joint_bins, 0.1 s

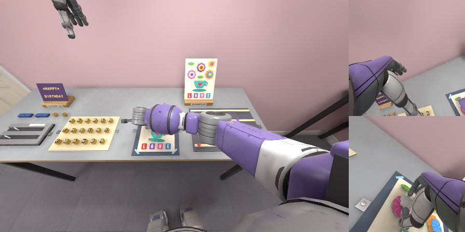R joints 60 2 -81 65 14 -72 83, 511 57 24, 0 0 -100, 98 -19 0, 19, tips 17 22 106, 17 70 108, 6 44 67, -10 41 59. L joints 99 34 -49 85 58 -103 36, 552 182 492, 0 0 -100, -100 0 0, 96, tips 15 12 123, 21 -106 124, 4 -106 125, -13 -107 122. Torso joints 532. Base. Head -11 52. Camera 86 -15 596, 61 -12 -78, -20 -98 0

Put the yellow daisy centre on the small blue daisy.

126 127 127 124 126 131 129 44 128 128 128 128 128 128 128 128 128 128 128 128 128 128 128 128 128 128 128 255 128 128 128 128 128 128 128 128 128 128 128 128 128 128 128 128 128 128
